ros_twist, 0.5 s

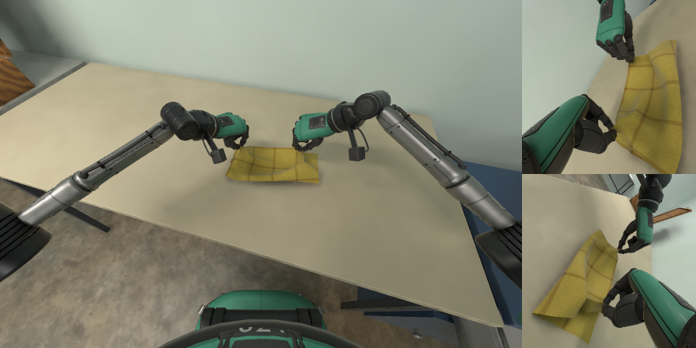R 547 -123 831, 29 -3 -96, 15 99 1, 0, tips 13 40 123, 17 54 124, 7 45 62, -10 43 56, -22 42 51. L 563 68 827, 26 -3 -97, -60 78 -18, 0, tips 16 -41 123, 17 -53 124, 7 -45 63, -10 -42 56, -22 -41 51. Base. Head 0 45. Camera 149 0 1253, 58 0 -81, 0 -100 0

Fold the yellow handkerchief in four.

right_twist: {linear: {x: 0.021, y: -0.001, z: -0.032}, angular: {x: 0.02, y: 0.16, z: 0.00}}
right_gripper: {position: 0.000}
right_thumb: {thumb_x: 0.000, thumb_y: 0.000, thumb_z: 0.000}
right_index: {index_x: 0.000, index_y: 0.000, index_z: 0.000}
right_middle: {middle_x: 0.000, middle_y: 0.000, middle_z: 0.000}
right_ring: {ring_x: 0.000, ring_y: 0.000, ring_z: 0.000}
right_little: {little_x: 0.000, little_y: 0.000, little_z: 0.000}
left_twist: {linear: {x: 0.023, y: -0.002, z: -0.030}, angular: {x: 0.01, y: 0.16, z: -0.02}}
left_gripper: {position: 0.000}
left_thumb: {thumb_x: 0.000, thumb_y: 0.000, thumb_z: 0.000}
left_index: {index_x: 0.000, index_y: 0.000, index_z: 0.000}
left_middle: {middle_x: 0.000, middle_y: 0.000, middle_z: 0.000}
left_ring: {ring_x: 0.000, ring_y: 0.000, ring_z: 0.000}
left_little: {little_x: 0.000, little_y: 0.000, little_z: 0.000}
cmd_vel: {linear: {x: 0.000, y: 0.000}, angular: {z: 0.000}}
head: {pan: 0.00, tilt: 0.00}
